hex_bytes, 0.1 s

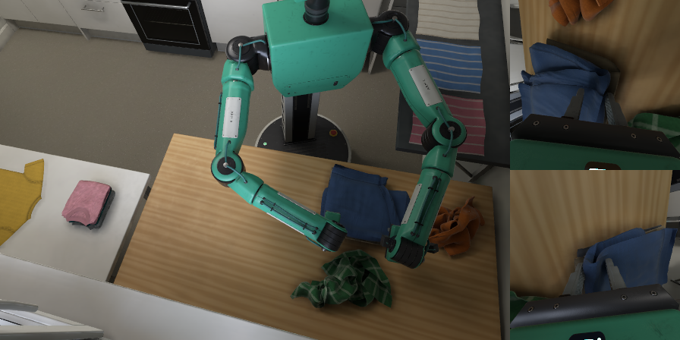R 157 1146 327, 11 90 43, 21 -44 87, 38. L 357 1144 274, 11 90 42, -21 44 -87, 38. Base. Camera 1984, -9 90 43, 100 9 0

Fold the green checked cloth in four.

7FB7E97B482B804802A8380481A7B47DD80D7F9A76800800800
